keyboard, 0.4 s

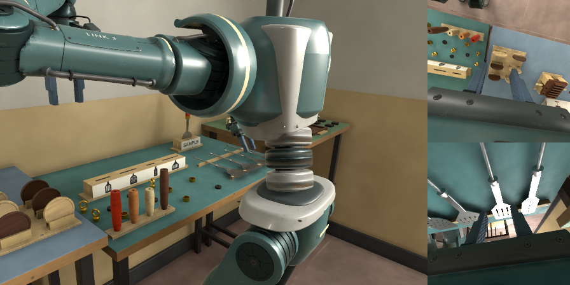R 180 441 1355, 39 86 -34, 65 1 76, 43. L -301 121 660, 0 100 0, -66 0 -75, 42. Base. Camera 502, 1 30 95, 100 -4 0

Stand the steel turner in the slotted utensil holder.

R> a2 f10 w4 i1 L> d1
